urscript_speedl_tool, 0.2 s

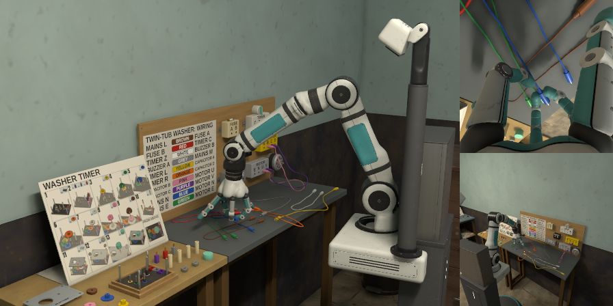R 8 673 1912, -4 100 6, 56 7 -83, 21, tips 0 -17 132, 111 -36 131, 12 15 134, -11 14 134, -111 -36 131. Base. Camera 721, 0 22 97, 100 0 0

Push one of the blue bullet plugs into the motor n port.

speedl(in_tool([0.000, 0.000, 0.000, 0.00, 0.00, 0.00]), a=5)
rq_move(246)
set_thumb([0.000, 0.000, 0.000])
set_index([0.000, 0.000, 0.000])
set_middle([-0.007, -0.005, -0.007])
set_ring([0.003, -0.004, -0.006])
set_little([0.000, 0.000, 0.000])
set_base([0.000, 0.000, 0.00])
